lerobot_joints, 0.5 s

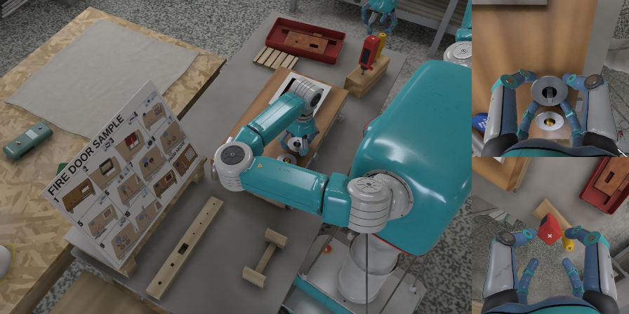R joints 76 100 -59 120 -70 94 -46, 350 -410 279, 1 -1 -100, -6 -100 1, 62, tips 0 -38 123, 37 0 123, 0 38 123, -38 0 123. L joints 78 31 -69 115 -97 95 -29, 337 50 133, -1 0 -100, -60 -80 0, 57, tips 0 34 122, 37 0 123, 0 -37 123, -34 0 123. Torso joints 442. Base. Camera -47 843 1229, 37 -47 -80, -79 -61 -1
{"right_j1.pos": 76.2, "right_j2.pos": 100.5, "right_j3.pos": -58.7, "right_j4.pos": 120.3, "right_j5.pos": -70.3, "right_j6.pos": 94.1, "right_j7.pos": -46.5, "right_grip.pos": 49, "right_thumb_x.pos": 0.0, "right_thumb_y.pos": -37.5, "right_thumb_z.pos": 123.4, "right_index_x.pos": 37.4, "right_index_y.pos": 0.0, "right_index_z.pos": 123.1, "right_middle_x.pos": 0.0, "right_middle_y.pos": 37.8, "right_middle_z.pos": 122.9, "right_ring_x.pos": -37.6, "right_ring_y.pos": 0.0, "right_ring_z.pos": 122.8, "left_j1.pos": 77.5, "left_j2.pos": 30.6, "left_j3.pos": -68.5, "left_j4.pos": 115.1, "left_j5.pos": -97.3, "left_j6.pos": 94.9, "left_j7.pos": -28.7, "left_grip.pos": 45, "left_thumb_x.pos": 0.0, "left_thumb_y.pos": 33.7, "left_thumb_z.pos": 122.3, "left_index_x.pos": 36.7, "left_index_y.pos": 0.0, "left_index_z.pos": 122.9, "left_middle_x.pos": 0.0, "left_middle_y.pos": -36.6, "left_middle_z.pos": 122.8, "left_ring_x.pos": -33.8, "left_ring_y.pos": 0.0, "left_ring_z.pos": 122.6, "t1.pos": 442.1, "forward.pos": 0.0, "left.pos": 0.0, "turn_left.pos": 0.0}

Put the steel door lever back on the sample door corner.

{"right_j1.pos": 76.2, "right_j2.pos": 100.5, "right_j3.pos": -58.7, "right_j4.pos": 120.3, "right_j5.pos": -70.3, "right_j6.pos": 94.1, "right_j7.pos": -46.5, "right_grip.pos": 49, "right_thumb_x.pos": 0.0, "right_thumb_y.pos": -37.5, "right_thumb_z.pos": 123.4, "right_index_x.pos": 36.9, "right_index_y.pos": 0.0, "right_index_z.pos": 123.1, "right_middle_x.pos": 0.0, "right_middle_y.pos": 38.3, "right_middle_z.pos": 122.8, "right_ring_x.pos": -37.9, "right_ring_y.pos": 0.0, "right_ring_z.pos": 122.8, "left_j1.pos": 79.3, "left_j2.pos": 36.2, "left_j3.pos": -64.1, "left_j4.pos": 115.5, "left_j5.pos": -92.0, "left_j6.pos": 97.6, "left_j7.pos": -21.8, "left_grip.pos": 57, "left_thumb_x.pos": 0.0, "left_thumb_y.pos": 42.2, "left_thumb_z.pos": 123.3, "left_index_x.pos": 42.1, "left_index_y.pos": 0.0, "left_index_z.pos": 123.0, "left_middle_x.pos": 0.0, "left_middle_y.pos": -42.0, "left_middle_z.pos": 122.9, "left_ring_x.pos": -42.8, "left_ring_y.pos": 0.0, "left_ring_z.pos": 122.6, "t1.pos": 442.2, "forward.pos": 0.0, "left.pos": 0.0, "turn_left.pos": 0.0}
